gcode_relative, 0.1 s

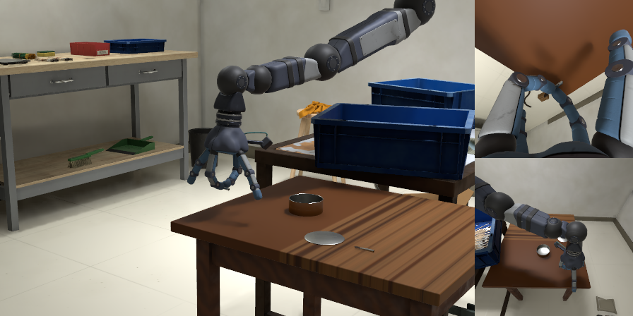R 577 -196 66, 12 -3 -99, 99 0 12, 0, tips 0 -8 132, 103 0 138, 0 7 133, -96 0 142. Base. Camera 1733 753 484, -77 -60 -22, -62 79 0

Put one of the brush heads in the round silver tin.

G91 G1 X0.3 Y0.1 Z9.8
